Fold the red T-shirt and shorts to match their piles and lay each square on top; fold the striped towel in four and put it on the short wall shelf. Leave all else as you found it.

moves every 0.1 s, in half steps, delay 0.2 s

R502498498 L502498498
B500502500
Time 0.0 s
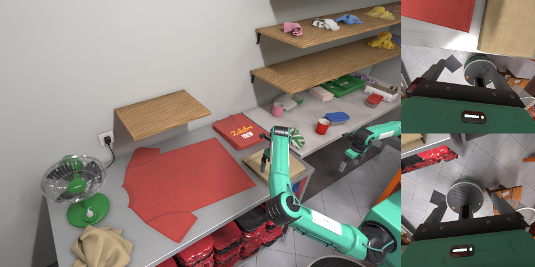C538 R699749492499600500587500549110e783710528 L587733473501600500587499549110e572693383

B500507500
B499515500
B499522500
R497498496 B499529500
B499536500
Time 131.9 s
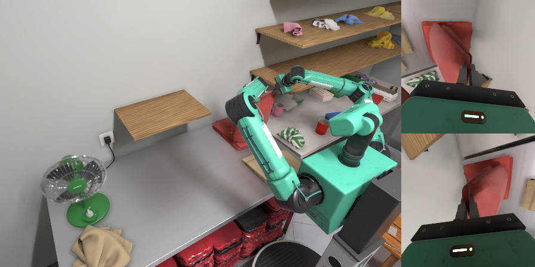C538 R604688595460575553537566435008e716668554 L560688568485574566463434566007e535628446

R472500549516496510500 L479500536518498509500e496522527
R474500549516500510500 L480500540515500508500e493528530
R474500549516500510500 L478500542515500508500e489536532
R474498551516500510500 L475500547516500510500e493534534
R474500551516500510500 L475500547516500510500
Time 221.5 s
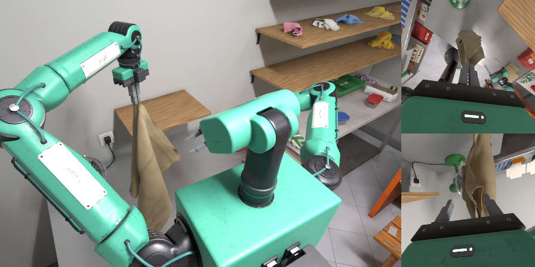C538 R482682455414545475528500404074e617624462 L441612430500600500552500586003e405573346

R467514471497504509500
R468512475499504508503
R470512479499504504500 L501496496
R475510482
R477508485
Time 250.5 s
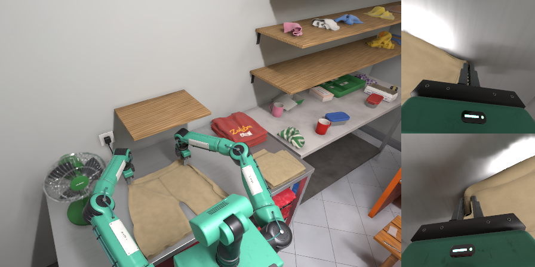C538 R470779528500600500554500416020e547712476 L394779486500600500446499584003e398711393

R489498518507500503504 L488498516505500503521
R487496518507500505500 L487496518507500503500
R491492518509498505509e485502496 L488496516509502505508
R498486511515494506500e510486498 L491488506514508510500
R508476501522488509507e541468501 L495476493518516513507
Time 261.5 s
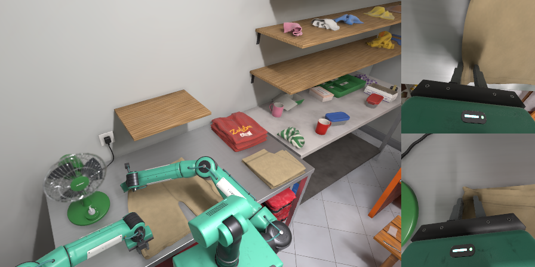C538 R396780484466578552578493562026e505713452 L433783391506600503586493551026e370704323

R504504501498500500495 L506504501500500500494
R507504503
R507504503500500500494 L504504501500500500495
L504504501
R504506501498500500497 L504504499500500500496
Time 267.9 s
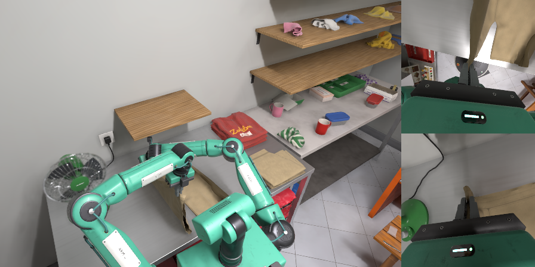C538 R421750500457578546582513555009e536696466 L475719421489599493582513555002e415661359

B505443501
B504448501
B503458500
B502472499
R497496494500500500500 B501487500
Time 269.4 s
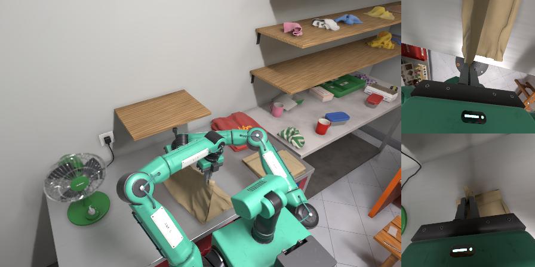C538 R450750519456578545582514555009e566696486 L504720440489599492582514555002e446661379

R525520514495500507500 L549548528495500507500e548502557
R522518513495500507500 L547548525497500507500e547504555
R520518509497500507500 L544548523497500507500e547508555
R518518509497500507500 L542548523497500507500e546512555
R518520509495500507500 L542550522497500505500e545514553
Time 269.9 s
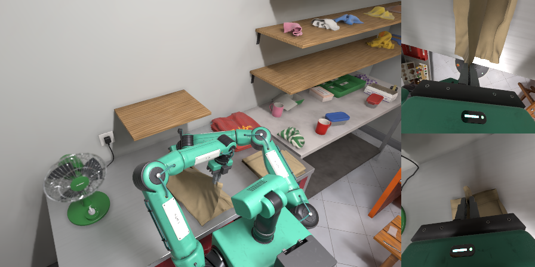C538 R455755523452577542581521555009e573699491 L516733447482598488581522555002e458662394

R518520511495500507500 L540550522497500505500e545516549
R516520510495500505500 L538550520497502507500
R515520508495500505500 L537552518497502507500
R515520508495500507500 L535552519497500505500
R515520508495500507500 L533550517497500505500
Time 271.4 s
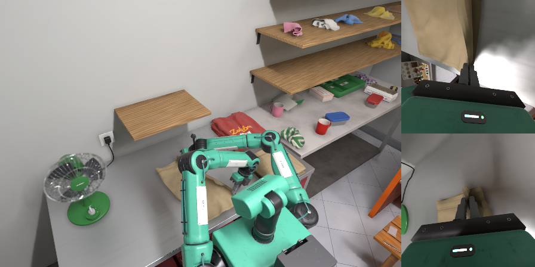C538 R466772530439574530575542551009e589713500 L541771463468592478576539552002e492681425

R507512505496500503500 L511524504498500502500e506540525
R509508503496500503500 L511518502498500502500e504534522
R504504499498500502500 Le500520514
L502500498
hold
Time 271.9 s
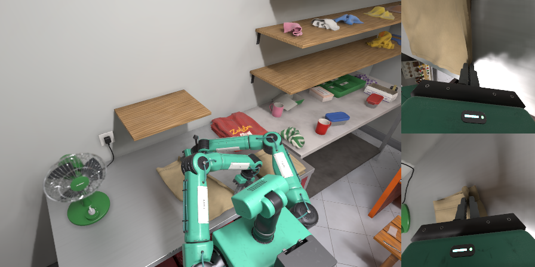C538 R467775532437573527574546550009e592715501 L544776465466591477576541551002e492689431

R500498498
hold
hold
R498498498 L497500496
hold
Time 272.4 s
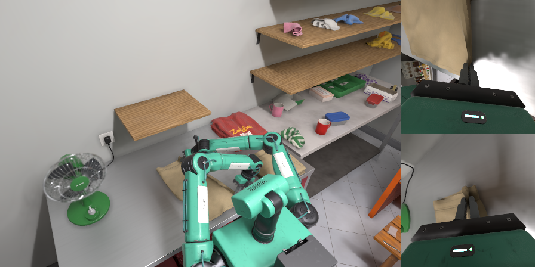C538 R467775532437573527574546550008e592715501 L544777464466591477576541551002e492689431

L497498496
hold
R499496496
R499496496500500500505 L500498498500500500510
L500500498500500500507
R502498500500500500508 L500500498500500500504
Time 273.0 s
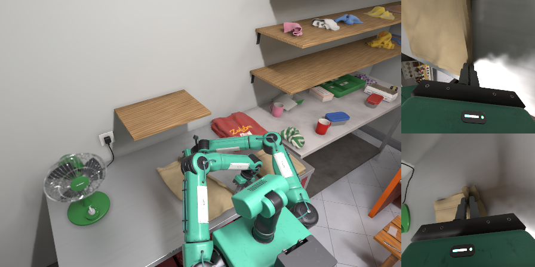C538 R467775531437573527574546550008e592715501 L544777464466591477576541551006e492689431

R502498500 L502500500
R504498501500500500506 L504498501500500500505
R511498504 L509498503e503514508
R515498508 L511498504e500522512
L509500503e490530516
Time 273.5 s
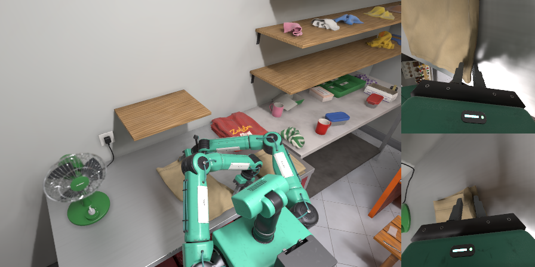C538 R468775532437573527574546550027e593716502 L545777465466591477576541551022e493690432

L504498499e481536517
L498498498502500500500e476536516
R506498501500500500503 L504498501e488532514
R518498509500500500504 L513498506500500500504
R529498516502500498500 L522496511502500500500
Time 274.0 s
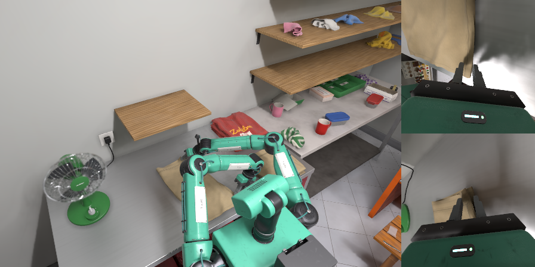C538 R470775533437573527574546550027e594716502 L546777466466591477576541551022e489696435

R535496517504500497504 L525494514503500495505
R535490515503500493500 L522486513505500493500
R537482514502504489503 L516476510509498490505
R533472505501510484500e501466492 L509464503512492488500
R531466491498516478504e488452486 L497454496514484488504
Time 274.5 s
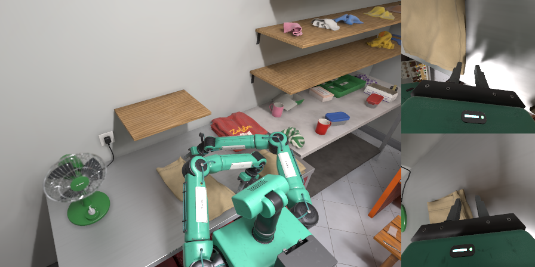C538 R477774538439574528575543550035e600716502 L551776469469592479577538552031e492699436

R529456479496520474500 L488442490515480490500
R530448473494522475500 L479434485513480490500
R523456478495518481500 L484448486509486492500
R510478486 L492476491
L500494498502498500500
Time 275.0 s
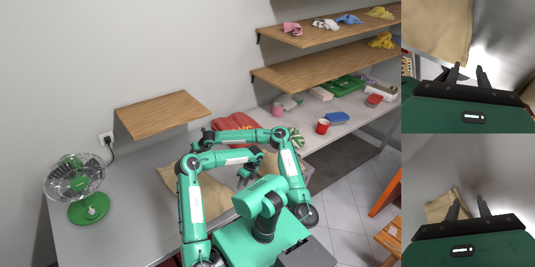C538 R487763535460585534589527536042e598701498 L550761468481597487571522567040e481689429

hold
L500500498500500500500
hold
L497498496
R497496496 L497500496
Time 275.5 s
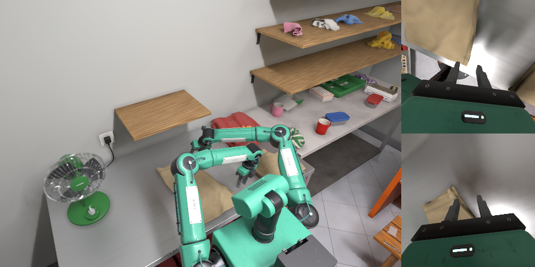C538 R487762534463587534591526534042e598701497 L550760468482598488570521568040e481688429

L497500496
R497498496
hold
R499498496
R501496496 L495498495500498498503
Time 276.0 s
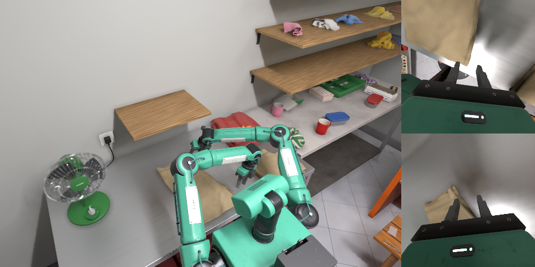C538 R487762534463586534591526534042e597701497 L549760468482598488570521568040e480688429

R511490492496508499500 L466492479505486495500e458486480
R520484487490516500504 L435486464509474492500e420472458
R523480480488520498500 L418482457511470490500e402472447
R525480480488520498500 L418484459511468490505e402478443
R525486482488520498500 L421488460511468490500e405484440
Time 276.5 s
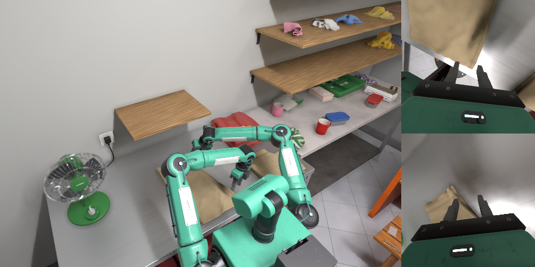C538 R491759532467589532593527523046e599699496 L538758462489599491560514579043e466683421

R527488481488520498504 L423490462511468490500e408488436
R527492477488520498500 L423494464511466490500e414494433
R526494473488522498500 L424494466509466490504e420498430
R526496473484524501500 L426496471506468489500e424506433
R524498474480526503504 L427500477504468489500e429512437
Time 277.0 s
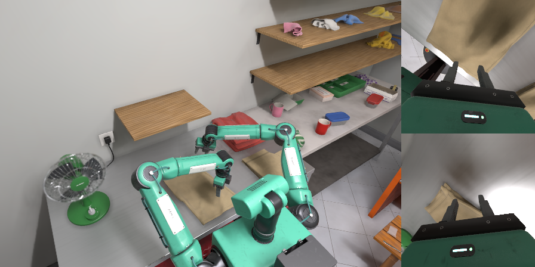C538 R497757527473592527596527504050e603696495 L519756453499600499536501593052e447680407

R526502475478528504500 L424502484502468489500e433518436
R526502473478528504500 L421502489502468489505e435522436
R526500471478528504500 L422502492504468489500e439526435
R525500470478528504504 L424504496504468489500e448526440
R525500470478530504500 L431504501502468489500
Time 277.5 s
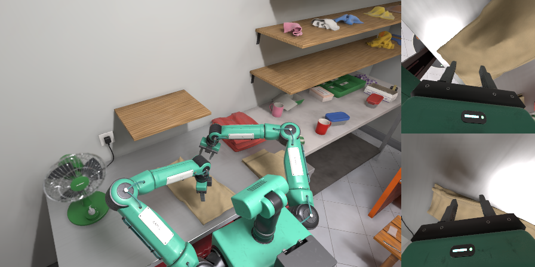C538 R504757520476596515592528472054e609696495 L496757448510599505503495600057e424684385

R523500468478528504500 L440504506502468489503
R521502466478528504500 L451506512503468491500
R519504465478528502503 L460506517503470491500
R518506461478528500500e510498498 L465508520501472492500
R518510459477528498500 L465512522499474492503
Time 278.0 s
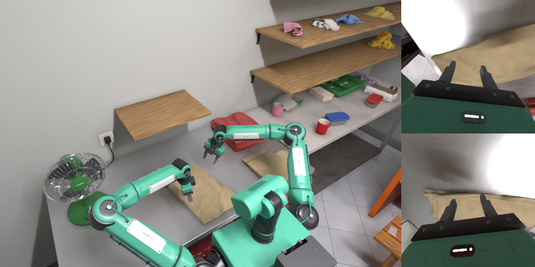C538 R510758512475597503581523446062e614696495 L482759450517598511476494597060e416689374

R517514455479528495500 L467514524497474492500
R515518455479528495503 L472516525497474492500
R511518454479528495500 L476518526499474492500
R507518456479526495500 L480518526499474494500e499506508
R503512471488516498500 L490510514499484496500
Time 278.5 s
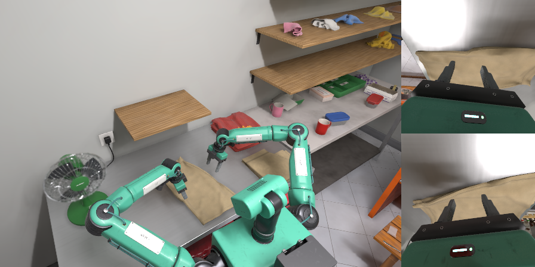C538 R514762501477597490564508423064e618696495 L473763457522597513452498588063e413694372

R502502488496506499500 L499502504
hold
hold
hold
R502500500
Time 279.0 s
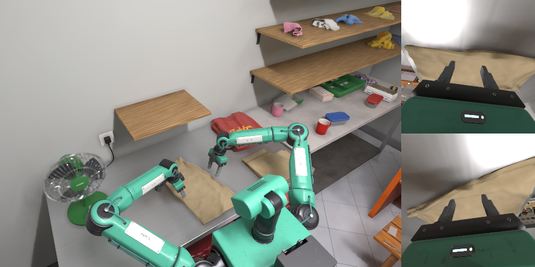C538 R514764496477596485556500417064e618697495 L471765460523596515444500583063e412695373

hold
R504502501 L504496499
R504500501
R504500501
R502498500
L502498498
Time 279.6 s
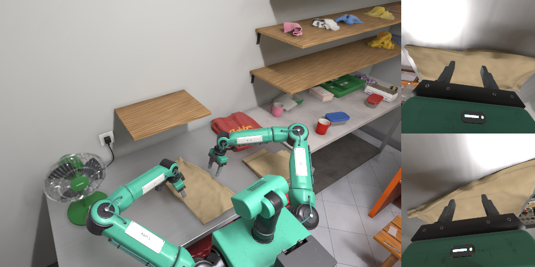C538 R515765497477596485556500417064e619697495 L471765460523596515444500583063e413694373

L502500500
R496510490 L507512505
R491526479 L514528512500498500503
R486536474e479506506 L517538516
R486536474500498502500e476506504 L517540517
R486536474 L517538517
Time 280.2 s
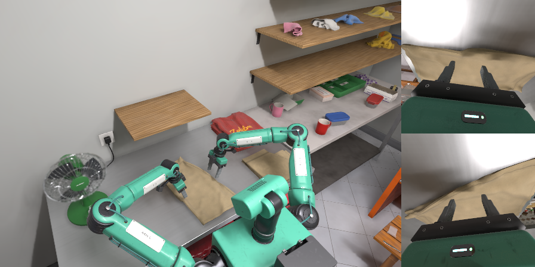C538 R514768495477596485556500417064e617698496 L473768461523596515444500583065e413695376

R488534476 L517536517
R491522483 L512526510
L505510503
R499498496500500500500
hold
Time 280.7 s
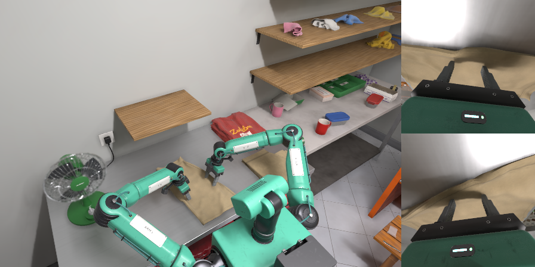C538 R510777489477596485557500418064e612699497 L477778466523596515444500583066e415698384

hold
hold
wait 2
R500496498
hold
hold
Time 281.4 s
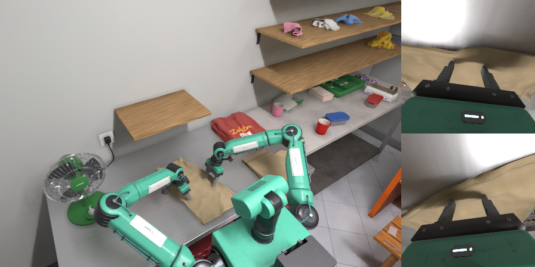C538 R510777489477596484557500418064e612699497 L477778466523596515444500583066e415699384

hold
R502506498 L502506498
R502514498 L502512498
R502516500 L500516498e501502508
R502514500 L500514500
R502508498 L502506500
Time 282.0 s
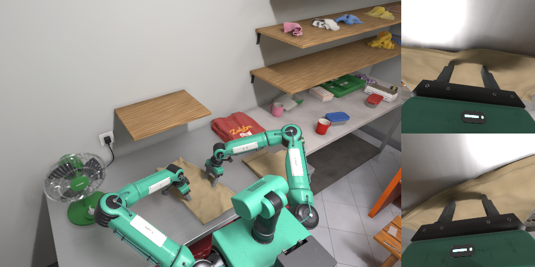C538 R509779489477596484557500418064e612700497 L476780466523596515444500583066e415699385

L502502498
hold
hold
R502504498 L502504498
L502506498
R502504500
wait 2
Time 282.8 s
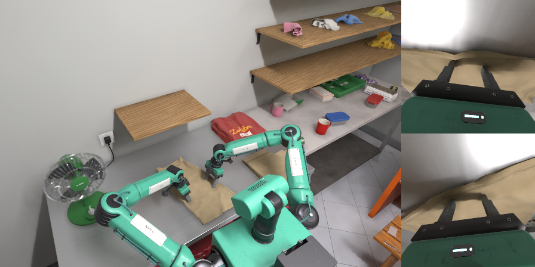C538 R510780489477596485557501418064e611701498 L477781466522596516444500583066e415699385

R500504498500500500497 L502504498500498500495
hold
R502504500500500498497 L500506500500500500497
hold
hold
R502504500500500500497 L500504498500500500497
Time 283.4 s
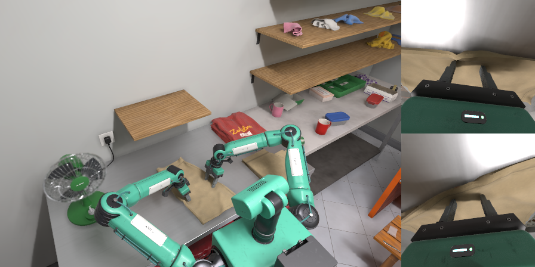C538 R509780489477596485557500418059e611701498 L477781466522596516443500582058e415699385

hold
R502504498500500500497 L502506498500500500497
hold
hold
R502504500500500500496 L500504498498500500497
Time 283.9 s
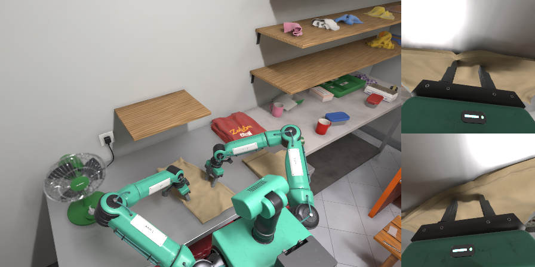C538 R509780489477596485557501418053e611701498 L477781466523596516443500582053e415699385

L502504498498500500497
L502506500500500500497
hold
hold
hold
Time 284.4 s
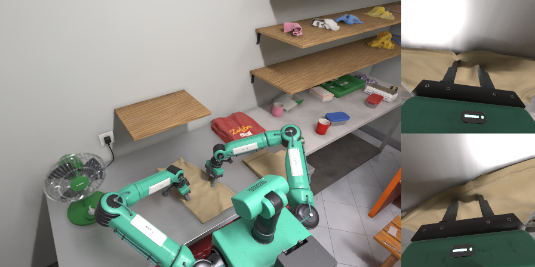C538 R510780489477596485557501418050e611701498 L477781466523596516443500582048e415699385

R502504498500500498495 L500506498500500500496
hold
R500504500500500500497
hold
hold
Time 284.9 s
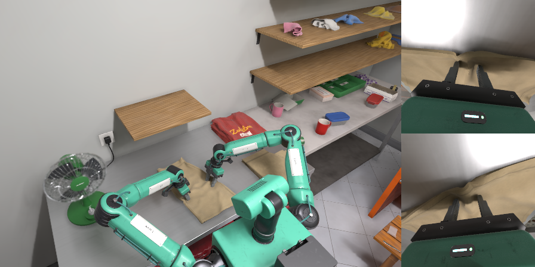C538 R510780489477596485557500418043e611701498 L477781466523596516443500583044e415699385

R502504500500500500496 L500506498498500500494
hold
hold
R502504498500500498494 L502504498500500500494
hold
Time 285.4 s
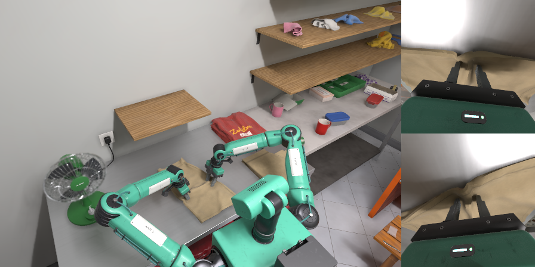C538 R510780489477596485557501418039e612701498 L477781466523596515444500583039e415699385

hold
R502504500500500500494 L502506498500500500494
hold
R500506500500500500494 L500506498500500500494
hold
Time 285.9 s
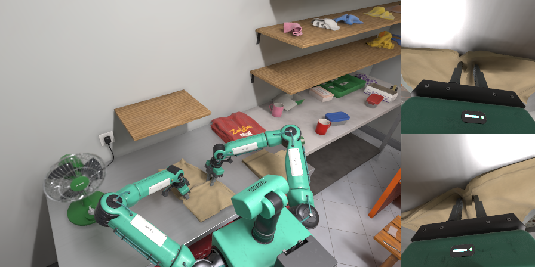C538 R510780489477596485557501418029e611701498 L477781466523596516444500583028e415699385

R502506498500500500492 L500506498498500500494
hold
R502510500500500498493 L502506498498500500494
hold
R502510498498500498493 L502508498500500500495
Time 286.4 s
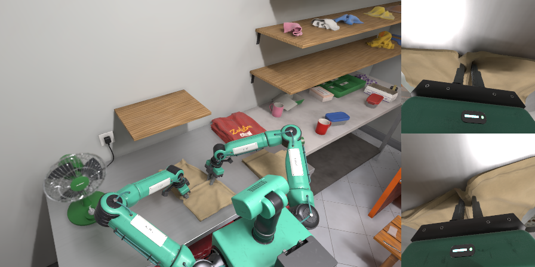C538 R509779489477596485557501418015e611701497 L477781466523596516444500583013e415699385

hold
R502510498500500500494 L500508498498500500494
R502510498500500500494 L500508498498500500494
R504510497500500498494
hold
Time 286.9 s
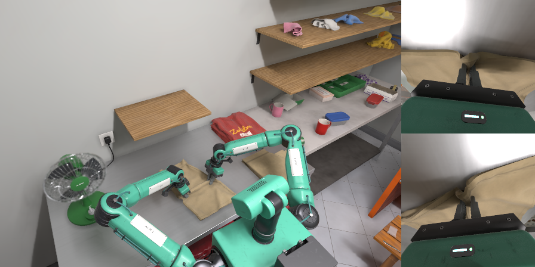C538 R509779489476596485557501418012e611701498 L477781466523596516443500582009e415699385

hold
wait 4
R502492500 L500490498
R502474500 L500472498
R502460498 L502458498
R504454497e505480491 L501452496
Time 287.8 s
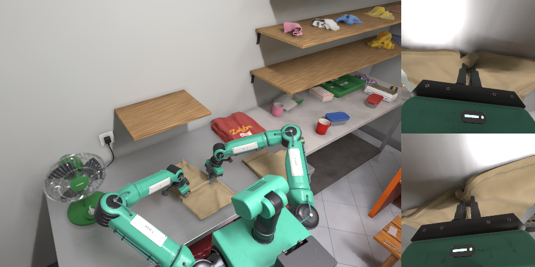C538 R509778489477596485557500418012e612700497 L476780466523596515443500582008e415699385

R504454497e503480491 L501452496
R502454498e503484491 L500454498
R502456500e503488493 L500456500
R500458500e501488494 L500460498
R502474500 L502472498
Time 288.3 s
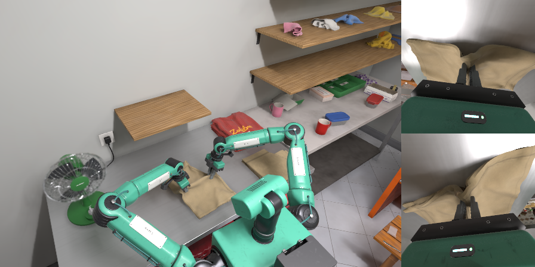C538 R510765489477596484557500418011e614695495 L476767466523596515444500583008e416694381

hold
hold
hold
hold
hold
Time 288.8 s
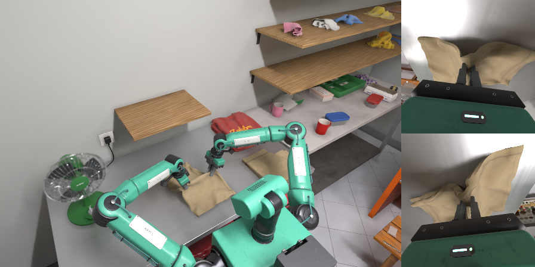C538 R510762489477596484557500418011e614694494 L476763466523596515443500583008e416693380

R500468502502502502500 L498468500502500502500
R499440506 L497440505e511476492
R501426506502502502500 L497426507502500502500
R499428508504502501500 L497428509505502503500
R498430512505502503500e500476486 L496430511505502503500
R496430515505500503500e498476486 L492430513505502503500
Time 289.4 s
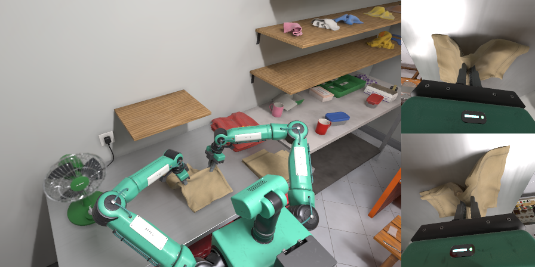C538 R509750490476596486556502417011e615689491 L476751468522596517444498583008e418688378

R497430517507500503500e496478487 L492428515505502505500
R495430519507502503500e494480487 L493430519505502505500
R495432521507502503500e492482487 L491432522507502505500
R495436521507502503500e490484489 L491438522507502503500
R496460513 L496460513
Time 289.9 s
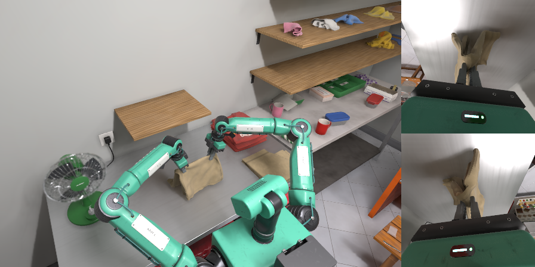C538 R508732495473596491555508417011e615683487 L474733472519596521445492583008e422683378

R501484504
R502498500
L500498498500500502500
hold
R502492498e498496502 L500492498e500494502
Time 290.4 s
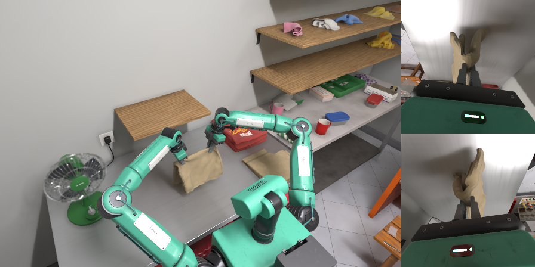C538 R507725497472596493554510417011e614682487 L473726475518596523446490584008e424681379

R502480498e498482502 L500480498e500482502
R502466500e498468502 L502466498e500466502
R502452498e498458500 L501452496e500458502
R502442498e496456499 L501442496e502456502
R502448498e496460501 L500448498e501460504
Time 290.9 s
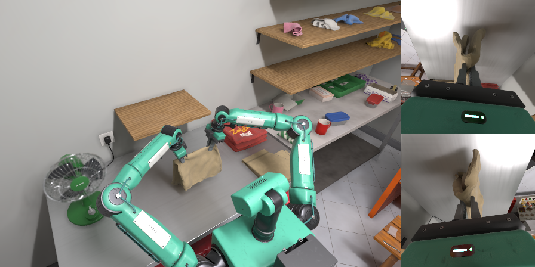C538 R507720498472596493554510417011e614675486 L473721475518596523446490584008e424674379

R502454500e498460502 L500456498e501462504
R502460500e498460502 L500460498e499462504
R502458500e498460502 L500458498e498460502
R502454498e498460502 L502454498e500458502
R502456498e498460502 L501458496e500460502
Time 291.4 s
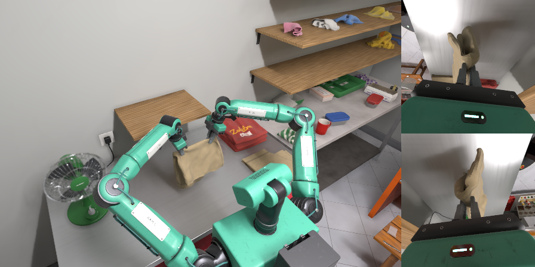C538 R507708497472596493554510417011e614664486 L473708475518596523446490584008e424663379

R504470497e499464504 L501470496e496466503
hold
hold
hold
hold
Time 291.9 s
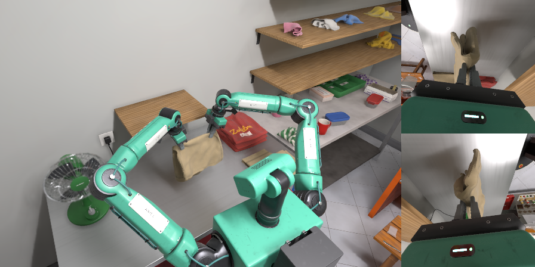C538 R507700497472596493554510417011e614657487 L473702475518596523446490584008e424656379

hold
R502496498
hold
B499499500
B498494500
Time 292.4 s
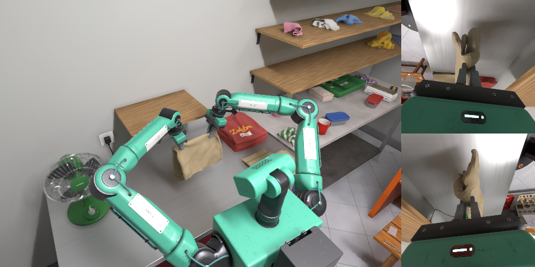C538 R507700497472596493554510417011e614657487 L473702475518596523446490584008e424656379

B495486500
B492478500
B489471500
B487464500
B484457500
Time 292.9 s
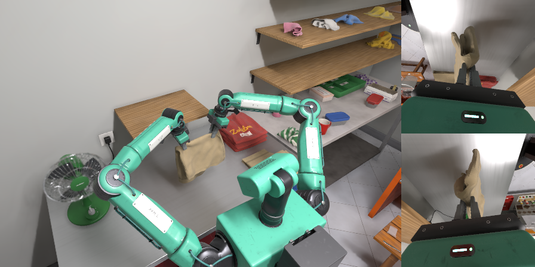C538 R514701498472596493554510417011e624657488 L480702476518596523446490584008e433656380

B482451500
B480447500
B478443500
B477438500
B476435500
